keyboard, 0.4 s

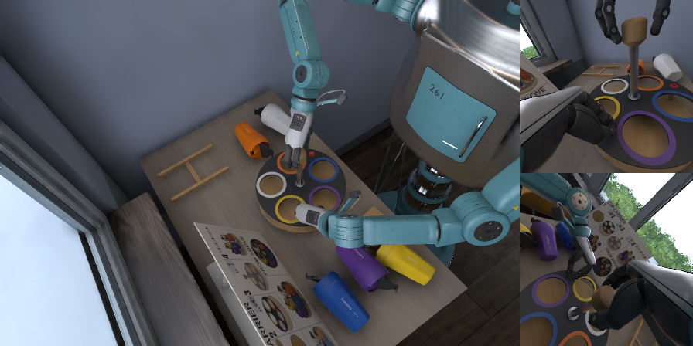R 17 797 570, 0 100 1, -49 1 -87, 52, tips 15 13 124, 22 80 125, 4 80 125. L 44 934 466, 13 87 48, 96 1 -27, 0, tips 14 -38 124, 21 -48 125, 5 -47 123. Base. Camera 1015, -10 83 54, 99 12 0

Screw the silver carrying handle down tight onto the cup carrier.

R> a1 r1 s1 q8 x2 thumb 1 2 0 index 0 -2 0 middle 0 -2 0
